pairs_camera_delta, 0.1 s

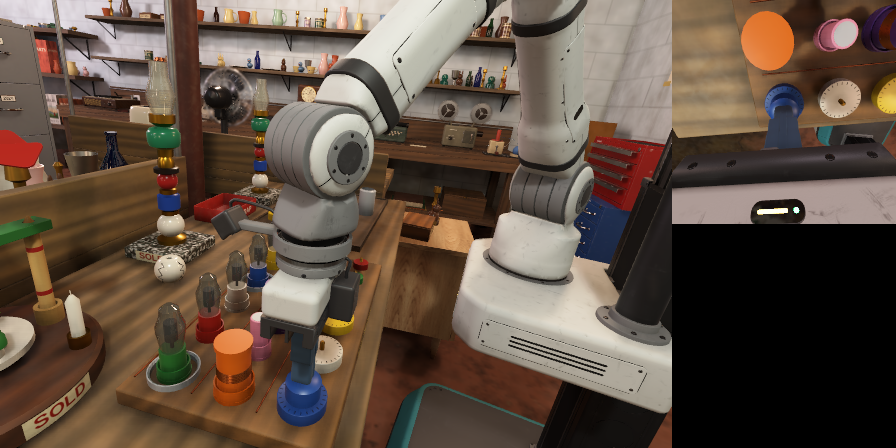R -34 149 357, -9 94 34, 25 -31 92, 0. Camera 340, 9 -93 -35

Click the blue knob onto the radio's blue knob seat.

position x=-1 y=+15 z=+6 rotation rx=+0.1 ry=+0.1 rz=-0.3
